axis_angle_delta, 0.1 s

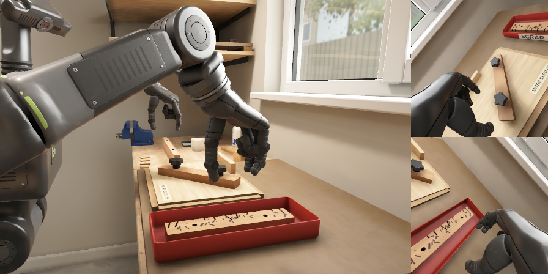R 404 -407 194, 0 0 -100, 98 20 0, 63, tips 15 8 124, 24 85 126, 6 85 125, -10 40 66, -21 39 59. L 386 30 209, 0 0 -100, -87 49 0, 41, tips 15 -8 124, 15 -85 126, 6 -44 74, -10 -40 66, -22 -39 59. Base. Camera 204 -804 332, 35 92 -18, 94 -35 0

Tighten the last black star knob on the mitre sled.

right position: -0.1 0.1 0.1; rotation: -1.00 -0.03 0.07 0.1; gripper: 6.3; thumb: 0.0 0.0 0.0; index: 0.0 0.0 0.0; middle: 0.0 0.0 0.0; ring: 0.0 0.0 -0.1; little: 0.0 0.0 0.0
left position: -2.9 3.5 0.0; rotation: 0.00 0.00 1.00 7.5; gripper: 4.1; thumb: 0.0 0.0 0.0; index: 0.0 0.0 0.0; middle: 0.0 -0.1 -0.1; ring: 0.0 -0.1 -0.1; little: 0.0 0.1 0.0
base: 0.0 0.0 0.0
